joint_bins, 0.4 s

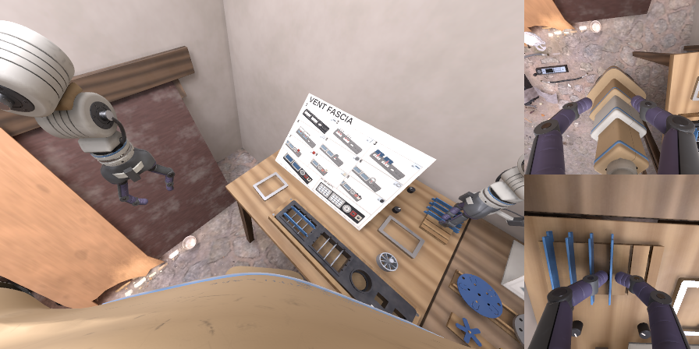R joints 85 58 -124 52 -56 20 -45, 360 -602 30, 0 1 -100, -72 69 1, 9, tips 0 -13 146, 0 12 146. L joints 111 50 -102 134 -84 12 -55, 293 296 210, 0 0 -100, 67 -74 0, 50, tips 0 34 146, 0 -33 147. Torso joints 569. Base. Camera 90 4 608, 58 5 -81, 8 -100 0

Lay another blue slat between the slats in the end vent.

128 128 128 128 128 128 128 5 128 132 128 128 125 129 128 128 128 128 128 128 128 101 128 128 128 128 128 128 128 128 128 128
